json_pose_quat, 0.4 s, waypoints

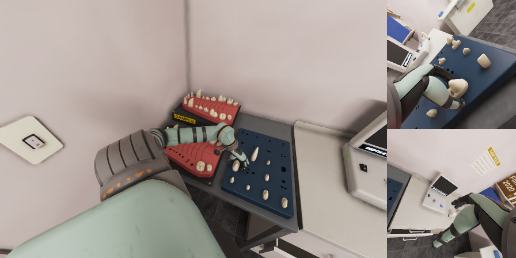R 429 -172 624, 0 0 -100, 100 0 0, 81, tips 13 -10 103, 18 89 104, 3 90 105. L 407 269 15, 0 0 -100, -55 84 0, 46, tips 13 -9 104, 20 -67 105, 5 -69 105. Base. Head 58 44. Camera 36 71 609, 38 62 -69, 85 -52 0
{"right": {"position": [0.429, -0.172, 0.624], "rotation": [0.000, 0.707, 0.707, -0.001], "gripper": 0.081, "thumb": [0.013, -0.010, 0.103], "index": [0.018, 0.089, 0.104], "middle": [0.003, 0.090, 0.105]}, "left": {"position": [0.407, 0.269, 0.015], "rotation": [0.001, -0.287, 0.958, 0.000], "gripper": 0.046, "thumb": [0.013, -0.009, 0.104], "index": [0.020, -0.067, 0.105], "middle": [0.005, -0.069, 0.105]}, "base": [0.000, 0.000, 0.000], "head": [1.021, 0.761]}

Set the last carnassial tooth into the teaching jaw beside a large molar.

{"left": {"gripper": 0.033, "thumb": [0.013, -0.016, 0.104], "index": [0.020, -0.060, 0.105], "middle": [0.005, -0.061, 0.105]}}
